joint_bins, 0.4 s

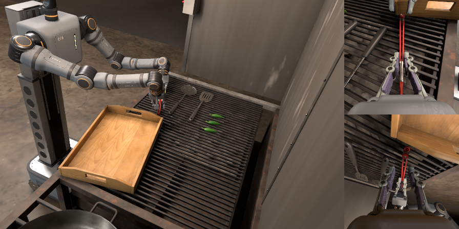R joints 63 -20 40 17 -96 -95, 639 78 69, -2 45 -89, -91 -38 -17, 35. L joints 22 26 84 75 -84 115, 588 207 22, 32 -74 -59, -92 -39 -1, 10. Torso joints 676. Camera 1083 -987 869, -26 76 -59, 91 40 11

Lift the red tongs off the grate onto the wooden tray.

128 128 128 128 128 128 85 128 128 128 128 128 128 14 128
